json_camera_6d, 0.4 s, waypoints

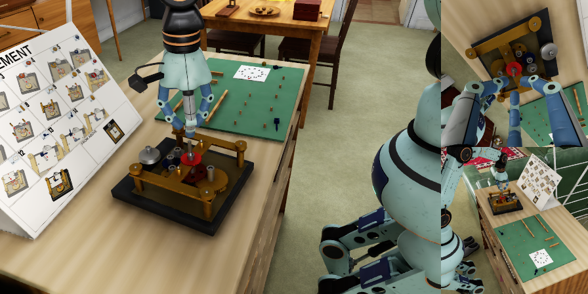R -61 -43 611, 0 79 61, -21 -60 77, 23, tips 0 -20 147, 17 10 147, -17 10 146. Base. Camera 500, -1 -79 -61
{"arm": {"position": [-0.061, -0.043, 0.611], "rotation": [-0.978, 0.130, -0.164, -0.209, -0.599, 0.773], "gripper": 0.023, "thumb": [0.000, -0.020, 0.147], "index": [0.017, 0.010, 0.147], "middle": [-0.017, 0.010, 0.146]}, "base": [0.000, 0.000, 0.000]}

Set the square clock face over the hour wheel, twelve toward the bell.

{"arm": {"position": [-0.061, -0.043, 0.612], "rotation": [-0.980, 0.126, -0.155, -0.200, -0.591, 0.782], "gripper": 0.024, "thumb": [0.000, -0.019, 0.146], "index": [0.016, 0.009, 0.146], "middle": [-0.017, 0.009, 0.146]}, "base": [0.000, -0.005, 0.000]}
